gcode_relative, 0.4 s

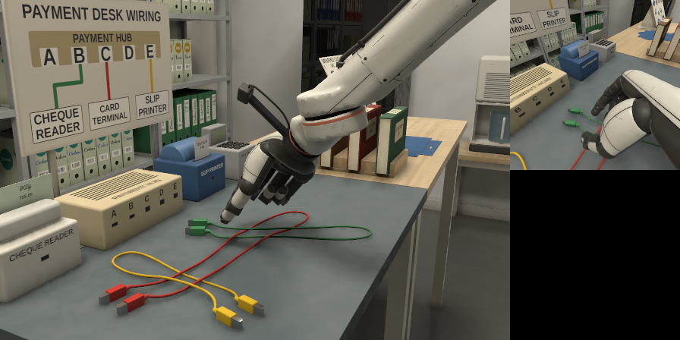R 767 91 921, 47 32 -82, 58 -82 1, 23, tips 22 35 176, 22 96 177, 9 62 105, -14 57 93, -31 55 84. Base. Camera 172 680 1223, 65 -71 -27, -74 -68 0

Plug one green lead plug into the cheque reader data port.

G91 G1 X0.2 Y2.1 Z-7.9 A0.0 B0.4 C0.3 S25.9
